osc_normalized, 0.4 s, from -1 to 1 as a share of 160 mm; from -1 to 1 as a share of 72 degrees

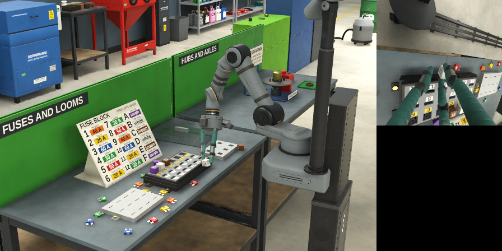R 462 2 896, -11 40 -91, -72 60 35, 32. Base. Camera -466 2002 1875, 43 -83 -35, -89 -46 0

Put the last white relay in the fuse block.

[0.171, 0.029, 0.162, 0.079, 0.349, -0.453, 1.00, 0.000, 0.000, 0.000]
